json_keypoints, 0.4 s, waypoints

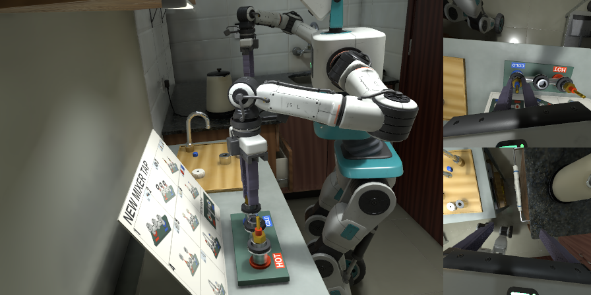R 400 -241 1071, 0 0 -100, 0 -100 0, 128. L 305 537 932, 0 0 -100, -47 89 0, 24. Base. Camera 188 1274 1367, 22 -90 -37, -98 -20 -9
{"right": {"points": [400.2, -240.7, 1190.5, 400.3, -166.7, 1070.5, 400.2, -314.7, 1070.5]}, "left": {"points": [304.7, 537.5, 1052.3, 294.4, 556.7, 932.3, 314.8, 517.9, 932.3]}, "base": [0.0, 0.0, 0.000]}

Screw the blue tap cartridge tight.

{"right": {"points": [400.1, -240.5, 1190.2, 400.1, -166.5, 1070.2, 400.0, -314.5, 1070.2]}, "left": {"points": [303.9, 538.2, 1052.3, 292.6, 563.4, 932.4, 316.1, 513.9, 932.3]}, "base": [-0.2, 0.0, 0.000]}
